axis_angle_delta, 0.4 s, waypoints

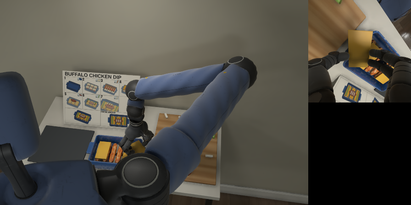R 615 -338 89, -1 3 -100, -26 96 3, 49, tips 0 -39 162, 15 33 160, -15 33 160. Camera -334 -163 1332, 69 -19 -70, -28 -96 -2

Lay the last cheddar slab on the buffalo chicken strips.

position: 3.6 6.4 0.0; rotation: -0.06 -0.01 -1.00 25.8; gripper: 3.4; thumb: 0.0 0.7 -0.2; index: 0.0 -0.5 -0.1; middle: 0.0 -0.5 -0.1
